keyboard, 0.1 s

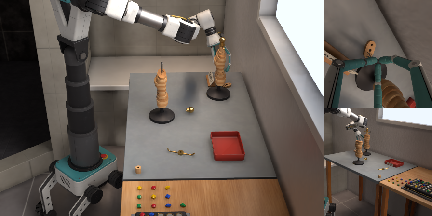R 331 1192 2211, 36 87 -34, 29 -46 -84, 6, tips 0 -9 200, 8 5 200, -8 5 200. Base. Camera 1285, 0 54 84, 100 0 0

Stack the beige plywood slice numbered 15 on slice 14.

> d2 f8 s2
